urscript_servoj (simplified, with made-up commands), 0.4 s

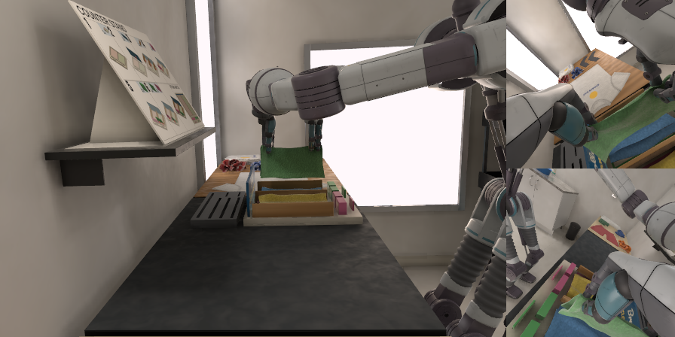R joints 77 81 -70 122 113 -62 -59, 472 -304 233, 0 1 -100, 0 100 1, 1, tips 22 36 153, 31 57 153, 7 57 153. L joints 93 4 -82 78 87 -58 -21, 647 -321 231, 1 0 -100, 1 100 0, 0, tips 22 -45 154, 30 -66 156, 6 -65 155. Torso joints 527. Base. Camera 597 1208 434, 7 -98 -18, -100 -7 -4
right: servoj([1.3447, 1.4220, -1.2244, 2.1328, 1.9800, -1.0828, -1.0274])
right: rq_move(253)
right: set_thumb([0.022, 0.036, 0.153])
right: set_index([0.031, 0.057, 0.153])
right: set_middle([0.007, 0.057, 0.153])
left: servoj([1.6173, 0.0661, -1.4369, 1.3660, 1.5235, -1.0161, -0.3634])
left: rq_move(254)
left: set_thumb([0.022, -0.045, 0.154])
left: set_index([0.030, -0.066, 0.156])
left: set_middle([0.006, -0.065, 0.155])
set_torso([0.527])
set_base([0.000, 0.000, 0.0000])

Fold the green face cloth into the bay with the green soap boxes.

right: servoj([1.3289, 1.4089, -1.2330, 2.1352, 1.9579, -1.0619, -1.0205])
right: rq_move(255)
right: set_thumb([0.023, 0.052, 0.148])
right: set_index([0.029, 0.048, 0.149])
right: set_middle([0.007, 0.055, 0.152])
left: servoj([1.6017, 0.0790, -1.4410, 1.3751, 1.5143, -1.0080, -0.3697])
left: rq_move(255)
left: set_thumb([0.023, -0.067, 0.147])
left: set_index([0.029, -0.049, 0.149])
left: set_middle([0.006, -0.060, 0.152])
